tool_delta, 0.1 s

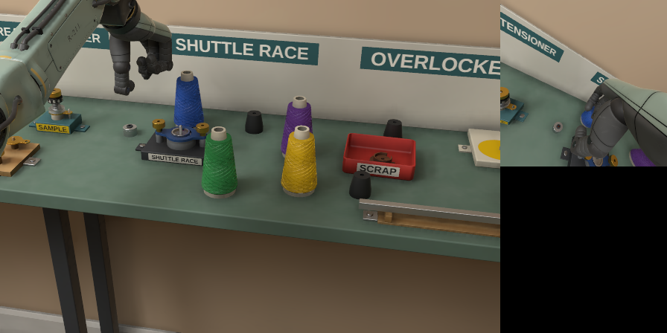R -195 442 1053, -2 100 6, 38 -5 92, 22, tips 22 28 128, 22 86 130, 8 52 90, -13 48 80. Camera 546, 0 50 87, 100 -1 0

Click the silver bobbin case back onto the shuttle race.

R507504503500502488495t500501500i500499500m500501500r499500500
